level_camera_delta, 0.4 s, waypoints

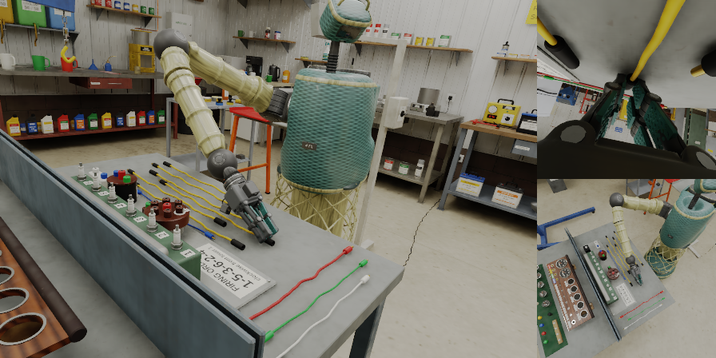R 41 436 797, 61 57 -55, 67 0 74, 13. Base. Camera 467, 4 34 94, 99 -11 0

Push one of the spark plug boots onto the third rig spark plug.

R497457499501493502487 B500500500
